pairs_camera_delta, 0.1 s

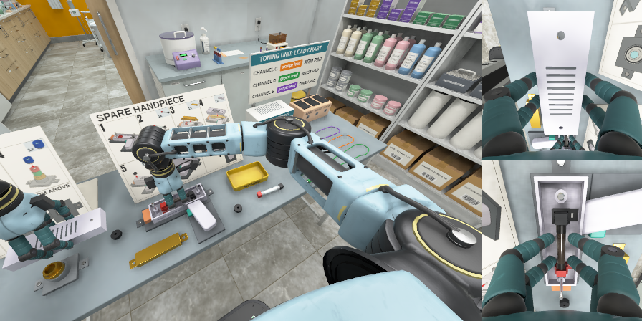R -202 119 565, 0 70 72, 50 62 -60, 17, tips 18 -17 130, 19 16 130, -19 16 130, -19 -16 130. L -419 171 410, 0 70 72, -49 -62 61, 52, tips 19 33 131, 19 -35 131, -19 -35 131, -19 33 131. Base. Camera 536, 0 -70 -72

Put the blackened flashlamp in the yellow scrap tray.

R: position x=+0 y=+3 z=+3 rotation rx=+0.0 ry=-0.1 rz=+0.1 grip=-14 thumb thumb_x=+0 thumb_y=+11 thumb_z=-4 index index_x=+0 index_y=-16 index_z=-7 middle middle_x=+0 middle_y=-16 middle_z=-7 ring ring_x=+0 ring_y=+17 ring_z=-7 | L: position x=+0 y=+0 z=+0 rotation rx=+0.0 ry=-0.1 rz=+0.1 grip=-15 thumb thumb_x=+0 thumb_y=-13 thumb_z=-2 index index_x=+2 index_y=+21 index_z=-4 middle middle_x=+2 middle_y=+21 middle_z=-4 ring ring_x=+2 ring_y=-20 ring_z=-5 | base forward=+0 left=+0 turn_left=+0.0
